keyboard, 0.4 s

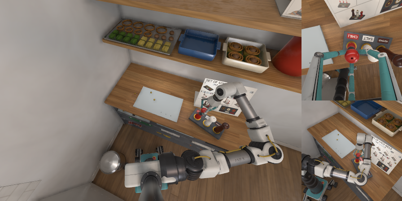R 434 823 362, 0 100 0, 46 0 -89, 45, tips 0 -28 199, 25 15 199, -26 15 199. Base. Camera 1010, -1 87 49, 100 1 0

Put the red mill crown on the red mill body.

> a1 f8 x15 middle 1 1 0
